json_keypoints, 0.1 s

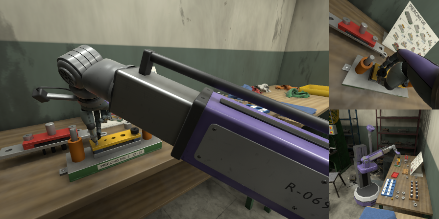R 269 604 103, 0 -1 -100, 89 46 0, 21, tips 16 29 122, 24 65 123, 6 64 123, -8 28 67, -16 30 58. Base. Camera -104 337 323, 93 14 -33, 15 -99 0
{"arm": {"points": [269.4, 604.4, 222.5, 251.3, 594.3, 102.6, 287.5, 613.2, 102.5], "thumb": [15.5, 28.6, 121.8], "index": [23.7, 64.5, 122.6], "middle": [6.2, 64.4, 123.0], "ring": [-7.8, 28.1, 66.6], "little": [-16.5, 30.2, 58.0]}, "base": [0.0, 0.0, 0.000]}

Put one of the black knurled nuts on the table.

{"arm": {"points": [269.5, 604.5, 228.7, 258.0, 597.8, 108.7, 281.1, 609.8, 108.7], "thumb": [15.5, 42.6, 117.8], "index": [22.8, 59.3, 121.8], "middle": [6.2, 57.4, 120.0], "ring": [-7.8, 28.1, 63.6], "little": [-16.2, 30.8, 57.7]}, "base": [0.1, 0.1, 0.000]}
